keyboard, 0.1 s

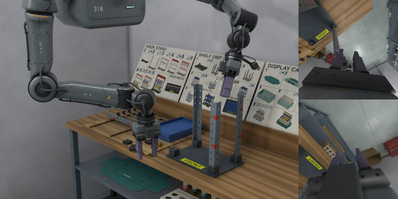R -15 616 1361, 2 100 -3, -93 0 -36, 48. L 280 407 1434, -25 92 -30, 0 -31 -95, 32. Base. Camera 754, 0 28 96, 100 1 0

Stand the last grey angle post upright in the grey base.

B -4 1 0.6
